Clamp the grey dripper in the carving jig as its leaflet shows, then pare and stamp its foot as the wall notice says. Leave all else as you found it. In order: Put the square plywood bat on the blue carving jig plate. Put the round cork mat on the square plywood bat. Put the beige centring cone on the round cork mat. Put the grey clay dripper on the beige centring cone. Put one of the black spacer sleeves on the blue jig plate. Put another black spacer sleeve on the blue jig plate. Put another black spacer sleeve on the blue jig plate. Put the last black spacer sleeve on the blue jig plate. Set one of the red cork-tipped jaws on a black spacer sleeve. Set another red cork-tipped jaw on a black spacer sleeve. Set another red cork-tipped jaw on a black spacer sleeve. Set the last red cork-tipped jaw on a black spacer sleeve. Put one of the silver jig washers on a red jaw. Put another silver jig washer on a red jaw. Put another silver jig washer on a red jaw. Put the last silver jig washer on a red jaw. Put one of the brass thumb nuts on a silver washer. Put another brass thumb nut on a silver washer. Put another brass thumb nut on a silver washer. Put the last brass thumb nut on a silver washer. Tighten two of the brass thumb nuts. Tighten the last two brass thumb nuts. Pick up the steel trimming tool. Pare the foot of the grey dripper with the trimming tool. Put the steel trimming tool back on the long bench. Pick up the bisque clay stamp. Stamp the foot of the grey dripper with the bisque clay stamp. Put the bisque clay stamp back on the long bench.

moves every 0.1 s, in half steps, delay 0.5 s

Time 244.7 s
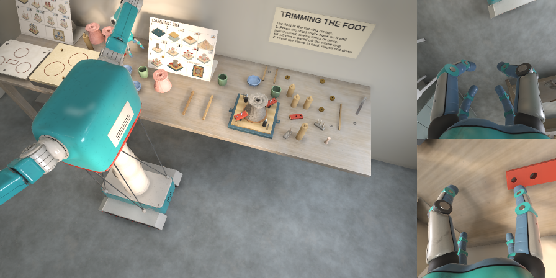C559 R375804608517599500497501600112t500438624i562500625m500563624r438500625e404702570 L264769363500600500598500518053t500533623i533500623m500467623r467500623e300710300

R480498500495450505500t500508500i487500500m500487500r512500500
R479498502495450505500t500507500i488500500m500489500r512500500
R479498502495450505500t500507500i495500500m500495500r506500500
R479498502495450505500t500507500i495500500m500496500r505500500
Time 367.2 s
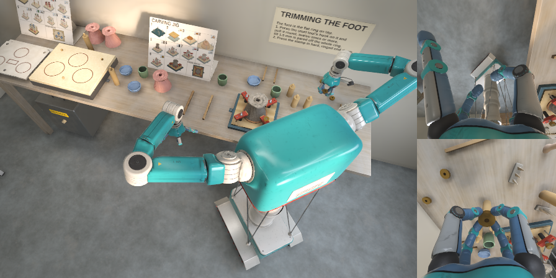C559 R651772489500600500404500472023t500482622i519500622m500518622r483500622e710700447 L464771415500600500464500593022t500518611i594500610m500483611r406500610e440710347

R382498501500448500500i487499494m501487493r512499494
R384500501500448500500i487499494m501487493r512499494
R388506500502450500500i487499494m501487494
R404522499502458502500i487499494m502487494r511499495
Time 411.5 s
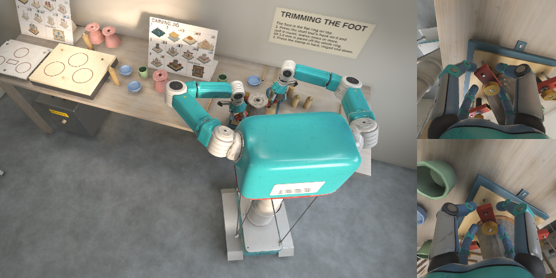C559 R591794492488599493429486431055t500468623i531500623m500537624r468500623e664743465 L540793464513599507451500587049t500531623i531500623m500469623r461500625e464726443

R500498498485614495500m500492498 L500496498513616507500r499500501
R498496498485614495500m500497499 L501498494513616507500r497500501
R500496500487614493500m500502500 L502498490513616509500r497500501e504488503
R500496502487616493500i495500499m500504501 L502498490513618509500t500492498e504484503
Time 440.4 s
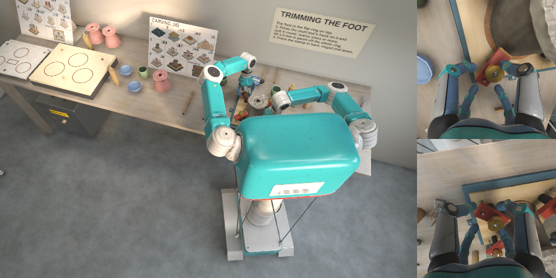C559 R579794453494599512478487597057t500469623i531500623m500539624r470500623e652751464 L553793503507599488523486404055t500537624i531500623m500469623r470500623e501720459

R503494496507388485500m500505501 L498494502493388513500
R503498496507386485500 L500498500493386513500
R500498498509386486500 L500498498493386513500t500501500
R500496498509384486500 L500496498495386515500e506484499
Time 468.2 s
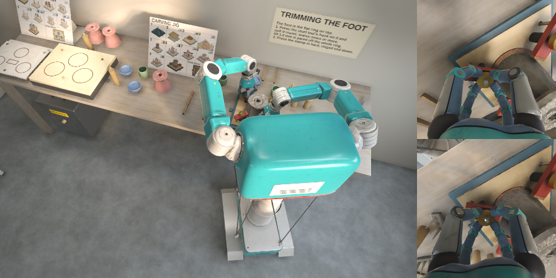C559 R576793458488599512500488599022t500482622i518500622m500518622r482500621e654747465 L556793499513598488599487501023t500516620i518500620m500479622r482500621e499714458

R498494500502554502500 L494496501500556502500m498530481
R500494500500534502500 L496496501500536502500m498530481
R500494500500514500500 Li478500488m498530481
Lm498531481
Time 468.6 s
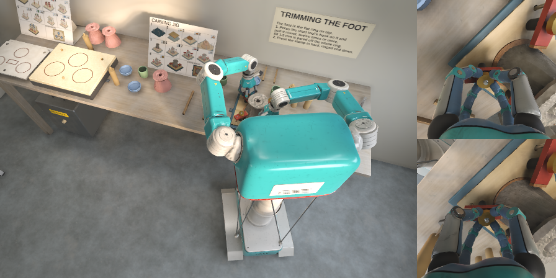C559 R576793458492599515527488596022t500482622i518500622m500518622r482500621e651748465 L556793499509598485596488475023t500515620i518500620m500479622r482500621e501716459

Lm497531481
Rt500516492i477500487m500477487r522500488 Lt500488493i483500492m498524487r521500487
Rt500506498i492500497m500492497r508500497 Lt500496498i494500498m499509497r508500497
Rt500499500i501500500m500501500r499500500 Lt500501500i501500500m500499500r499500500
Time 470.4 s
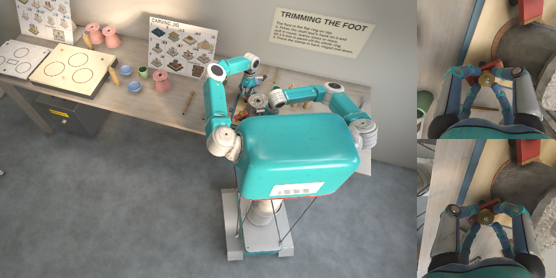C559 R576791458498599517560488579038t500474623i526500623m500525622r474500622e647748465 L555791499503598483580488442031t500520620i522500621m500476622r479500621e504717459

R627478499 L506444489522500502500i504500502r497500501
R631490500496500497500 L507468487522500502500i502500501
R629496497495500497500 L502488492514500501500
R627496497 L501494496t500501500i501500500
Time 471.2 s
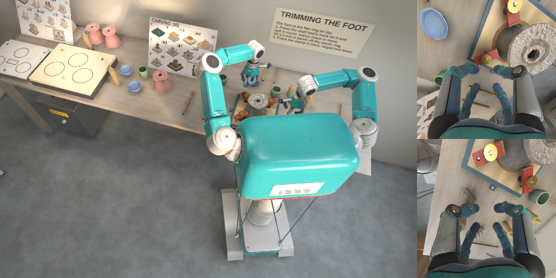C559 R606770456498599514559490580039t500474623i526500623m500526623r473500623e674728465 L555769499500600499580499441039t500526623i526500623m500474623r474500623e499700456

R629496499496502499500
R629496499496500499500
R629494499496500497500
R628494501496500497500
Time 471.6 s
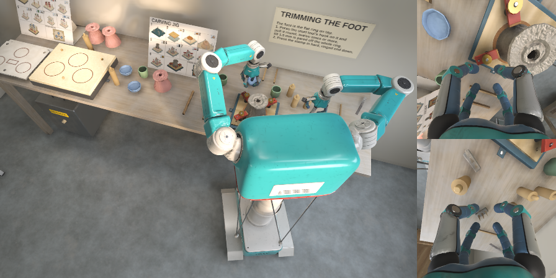C559 R634770456498599511559492580039t500474623i526500623m500526623r473500623e704725447 L555768499501600500581499441039t500527623i527500623m500474623r474500623e499699455

R630496502496500499500
R630496502496500499500
R631496500496500497500
R631496500496498497500
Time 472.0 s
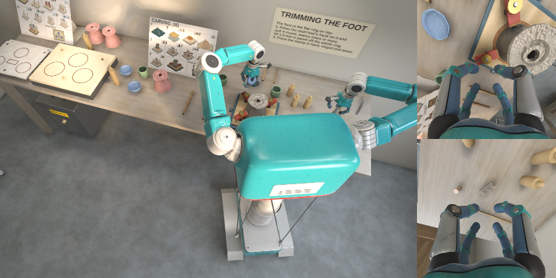C559 R662770457498600509560494580039t500474623i526500623m500526623r473500623e723712417 L555768499501600500580499441039t500527623i527500623m500474623r474500623e499699455

R631496500496498499500
R630496502496500499500
R630496502496500497500
R629496499496500497500
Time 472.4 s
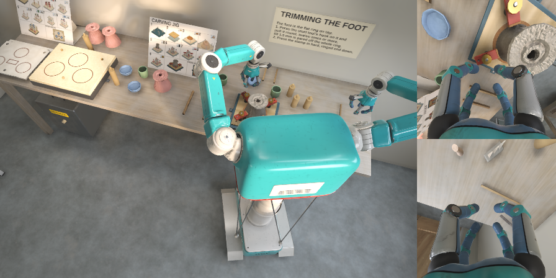C559 R690769457499600506560496580039t500474623i526500623m500526623r473500623e723695394 L555768499501600500580499441039t500527623i527500623m500474623r474500623e499699455

R622496500
R614496501496498499500
R592496500
R564498499498500498500
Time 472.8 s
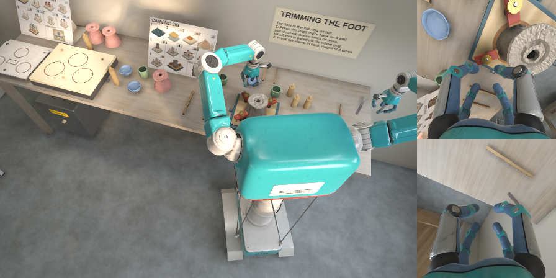C559 R722769457499600503560498580039t500474623i526500623m500526623r473500623e720690387 L555768499501600500580499441039t500527623i527500623m500474623r474500623e499699455

R533496498
hold
hold
hold
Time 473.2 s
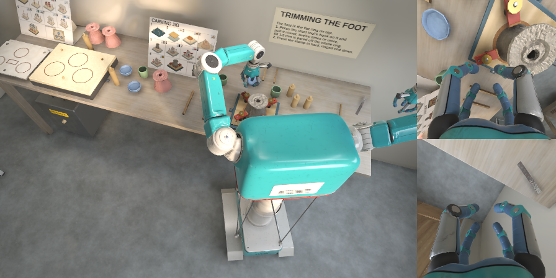C559 R745769457499600500559500581039t500474623i526500623m500526623r473500623e722694391 L555768499501600500580499441039t500527623i527500623m500474623r474500623e499699455

B499500504
B498500517
R498498500 B496500536
L496498497 B494500552
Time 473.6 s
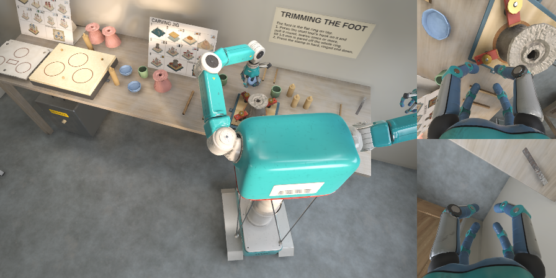C559 R750769457500600500559500580039t500474623i526500623m500526623r473500623e723696392 L555768499501600500580499441039t500527623i527500623m500474623r474500623e499699455

R498498502 L496498499 B492502560
B492503564
R500498500 B493505562
L500498500 B494507553
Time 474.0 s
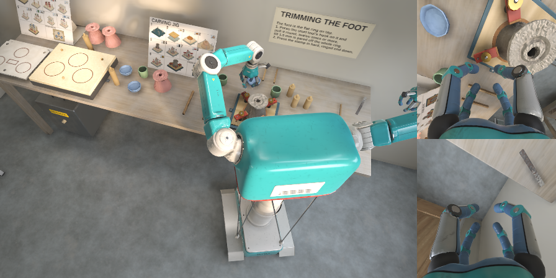C559 R748768462500600500557500582039t500474623i526500623m500526623r473500623e723695394 L552768497501600500582499443039t500527623i527500623m500474623r474500623e498699454

B496508538
R502498498
R503498496
R505498495 L504496499
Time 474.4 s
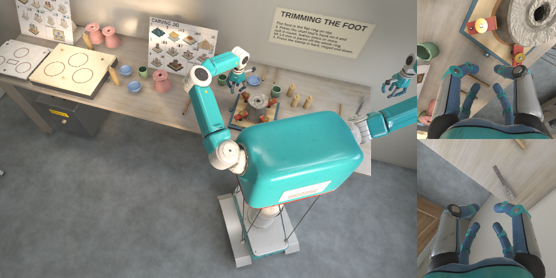C559 R731768487500600500541500591039t500474623i526500623m500526623r473500623e719696418 L532768487501600500591499459039t500527623i527500623m500474623r474500623e486699433

R503496495
hold
L500498500
hold
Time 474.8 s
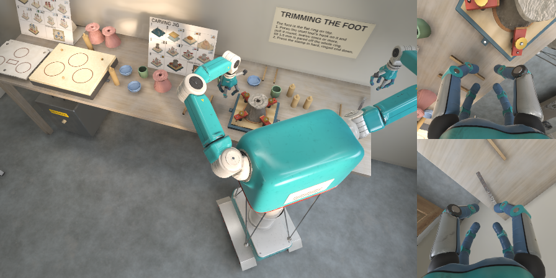C559 R724769495500600500536500593039t500474623i526500623m500526623r473500623e717696425 L526769483501600500593499464039t500527623i527500623m500474623r474500623e483699426

hold
B500500500
Rt500496501i505500501m500504502r495500501
Rt500485504i520500504m500516504r480500503
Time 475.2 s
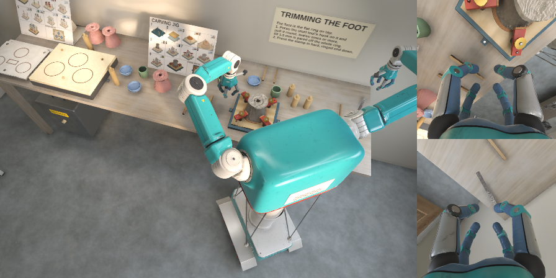C559 R724768495500600500535500594039t500474623i526500623m500526623r473500623e716695425 L526768482501600500594499465039t500527623i527500623m500474623r474500623e484699425

Rt500469504i545500500m500532504r456500500
Rt500462500i560500488m500539500r441500488
Rt500467496i552500482m500534496r448500483
hold
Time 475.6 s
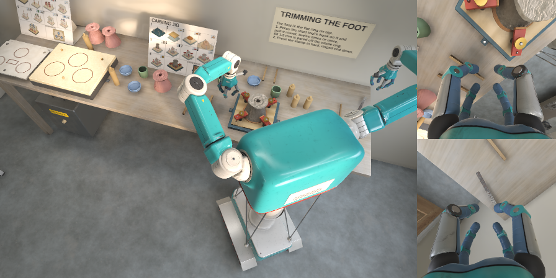C559 R724768495500600500535500594039t500474623i526500623m500526623r473500623e716695425 L526769482501600500594499465039t500527623i527500623m500474623r474500623e484699425

Rm500510497
Ri506500495r495500495
Rt500501500m500500499
R500500498500504500500t500512500m500490500
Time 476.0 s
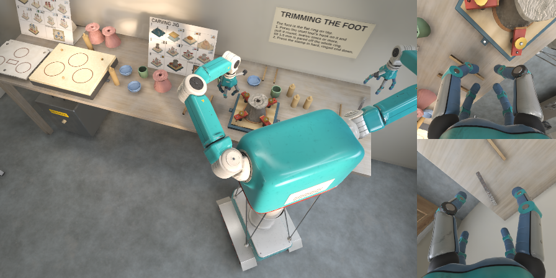C559 R724768495500600500535500594114t500436626i581500619m500563626r419500619e716696425 L526768482501600500594499465039t500527623i527500623m500474623r474500623e484699425

R498504498500510500500t500513500m500488500
R499508496500514500500t500511500m500488500
R499510496500516500500t500507500m500489500
R499512496502520500500t500506500m500489500
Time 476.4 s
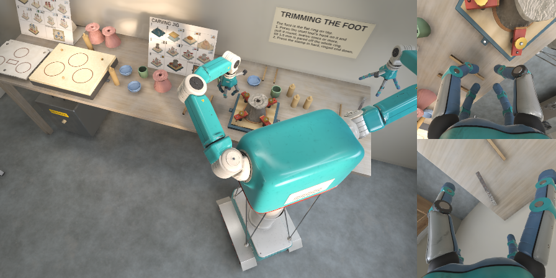C559 R724768496500600500535500594126t500427623i595500609m500573623r406500610e716696426 L526768482501600500594499465039t500527623i527500623m500474623r474500623e484699425

R497514495502524500500t500505500m500488500
R497516495502528498500t500505500m500488500
R497518495500530498500t500506499m500488497
R497520495500532500500t500507500m500488494
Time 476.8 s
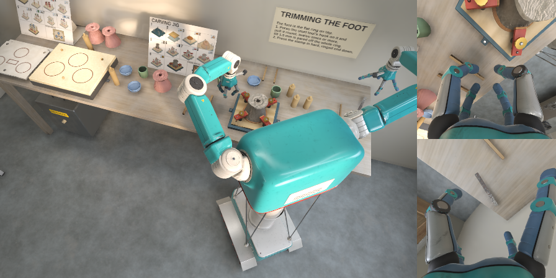C559 R724770495500600500542500591106t500440623i596500609m500560623r407500612e716696426 L526768482501600500594499465039t500527623i527500623m500474623r474500623e484699425

R497520495502534500500t500508499m500488490
R497522495502534500500t500508499m500488490
R497522493502534500500t500508497m500489493
R497522495502534500500t500509494m500489497
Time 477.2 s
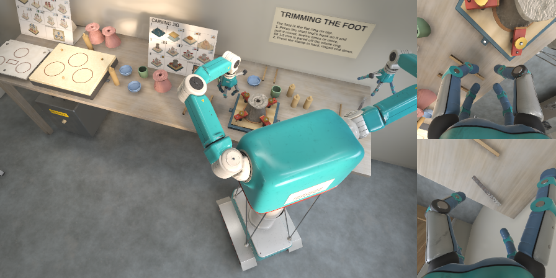C559 R723774495501600501558499581086t500447624i596500609m500547623r407500612e716696426 L526768482501600500594499465039t500527623i527500623m500474623r474500623e484699425

R497522495502536500500t500511491m500490499
R495522495502536500500t500512491m500494500
R495522493502534500500t500510494m500496500
R497522493500534500500t500508497
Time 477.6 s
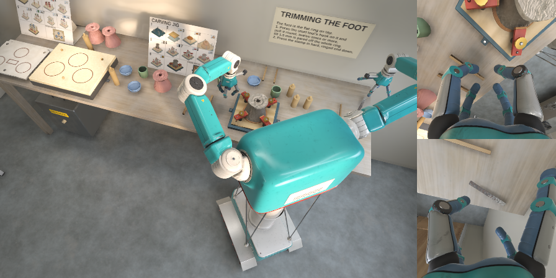C559 R723779494501600502577498564062t500456622i596500609m500532613r407500612e716696426 L526768482501600500594499465039t500527623i527500623m500474623r474500623e484699425

R497522495502534500500t500506499
R497522495502536500500t500505500
R497520493502536500500t500505500
R495522493502534500500r498500498
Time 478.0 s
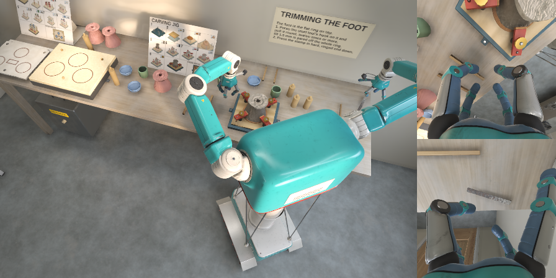C559 R722785493502600503592498539037t500471612i596500609m500522611r407500612e717697427 L526768482501600500594499465039t500527623i527500623m500474623r474500623e484699425

R495522495502534500500
R497522495502534500500
R497522495502536500500r498500498
R497522495502536502500r498500498
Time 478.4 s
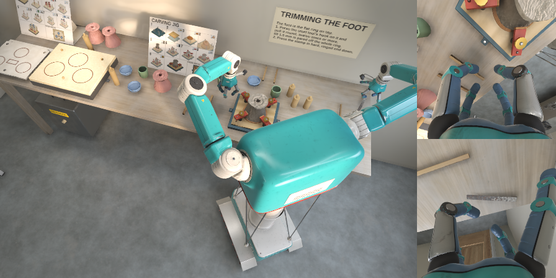C559 R721789492502600503599497517030t500477612i596500609m500521611r407500612e717698428 L526768482501600500594499465039t500527623i527500623m500474623r474500623e484699425

R497520495502534502500
R497520495502532500500
R495520495502530500500r496500497
R497518495502528500500
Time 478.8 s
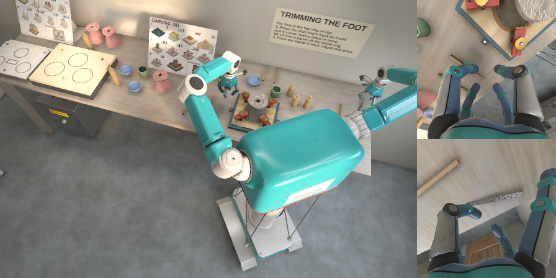C559 R720795491503600504599498487027t500480611i596500609m500520611r409500613e717701429 L526768482501600500594499465039t500527623i527500623m500474623r474500623e484699425

R499516496502528500500
R499512496502524500500r497500497
R497510495502518500500r497500497
R498508498502514500500r497500497
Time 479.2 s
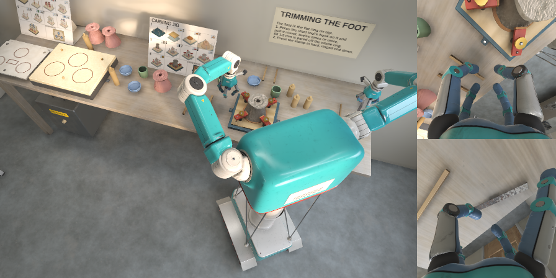C559 R720800491503600504594499466027t500480611i596500609m500520611r410500614e717702430 L526768482501600500594499465039t500527623i527500623m500474623r474500623e484699425

R498508498500514500500r498500498
R500504498500510500500
R500500498
Rr498500498
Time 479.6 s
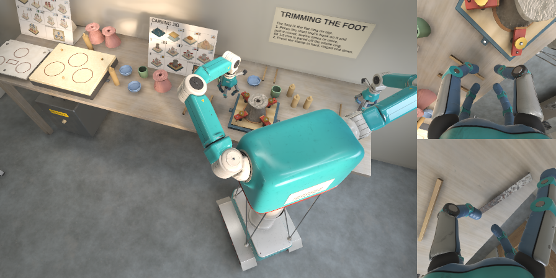C559 R719804490504600505585500448027t500480611i596500609m500520611r407500612e718704431 L526768482501600500594499465039t500527623i527500623m500474623r474500623e484699425

Rr498500498
Rr498500498
R502508500500502500500
R505524503
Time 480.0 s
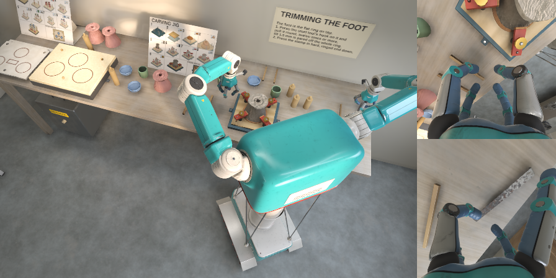C559 R719805490504600505582500442027t500480611i596500609m500520611r408500612e718705431 L526768482501600500594499465039t500527623i527500623m500474623r474500623e484699425

R507534504
R504534501
R502528500
R500526500
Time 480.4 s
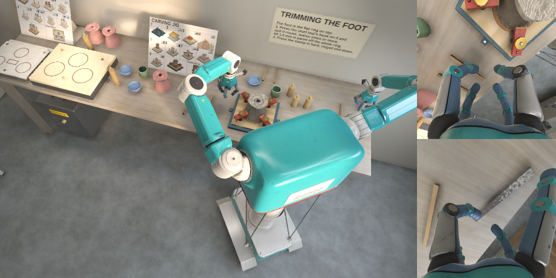C559 R719806490504600505581500442027t500480611i596500609m500520611r410500614e718705432 L526768482501600500594499465039t500527623i527500623m500474623r474500623e484699425

R500520500
Rr496500497
Rr497500497
Rr497500497
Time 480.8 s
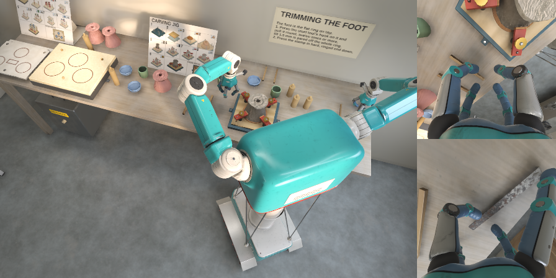C559 R720813490504600505581500441027t500480611i596500609m500520611r410500614e718711434 L526768482501600500594499465039t500527623i527500623m500474623r474500623e484699425

Rt500501500m500499500r497500497
Rt500505500m500495500r499500499
hold
Rt500505500m500495500
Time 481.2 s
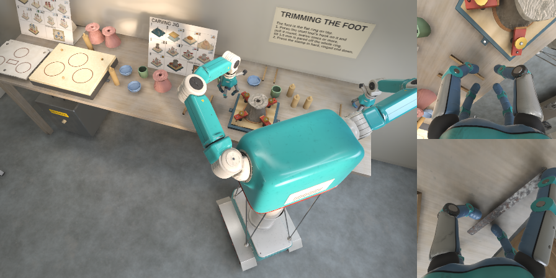C559 R720815491503600504581500441027t500480611i597500607m500520611r405500610e718713435 L526768482501600500594499465039t500527623i527500623m500474623r474500623e484699425

Rt500504500m500495500
Rt500504500m500495500
Rt500505500m500495500
Rt500505500m500495500
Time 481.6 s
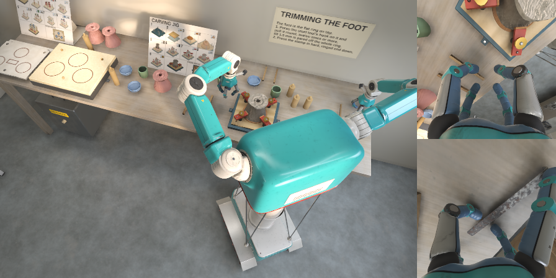C559 R720815491504600505581500441020t500484611i597500607m500518611r404500608e718713435 L526768482501600500594499465039t500527623i527500623m500474623r474500623e484699425

Rt500501499m500499499
Rt500503497i497500503m500494496r501500501
Ri496500504m500494495r503500502
Rt500504497i495500504m500493496r504500503
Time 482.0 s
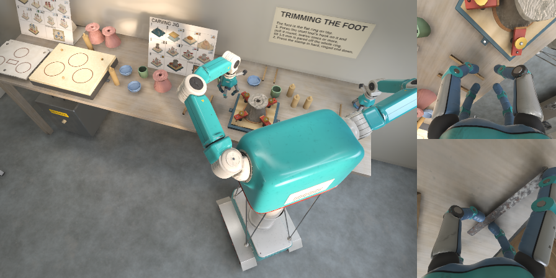C559 R720815491504600505581500441012t500488612i597500607m500513612r404500608e718713435 L526768482501600500594499465039t500527623i527500623m500474623r474500623e484699425

Rt500504498i495500504
Rt500503499m500495498r504500503
Ri495500504
hold
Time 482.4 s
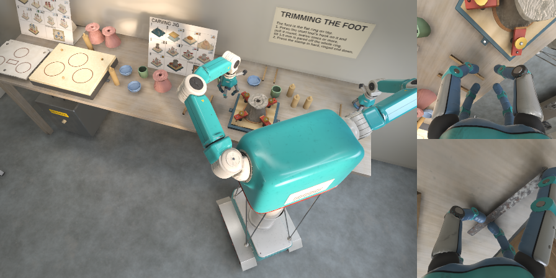C559 R720815491504600505581500441009t500489611i597500607m500512611r404500608e718712435 L526768482501600500594499465039t500527623i527500623m500474623r474500623e484699425

R501500496 L492498490
R501492496 L477498473500498500500
R500472498 L457496452500494500500
R500450498i495500504 L440496433500492500500
